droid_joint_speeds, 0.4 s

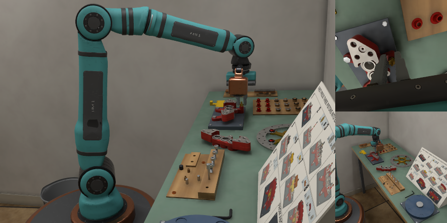R joints -18 3 107 0 70 117, 641 187 60, 0 -1 -100, 99 -15 0, 15. Camera 550 -1178 505, -15 94 -32, 99 12 -9

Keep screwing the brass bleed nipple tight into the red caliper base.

[0.06, -0.01, 0.01, 0.00, 0.00, -0.06, 0.86]
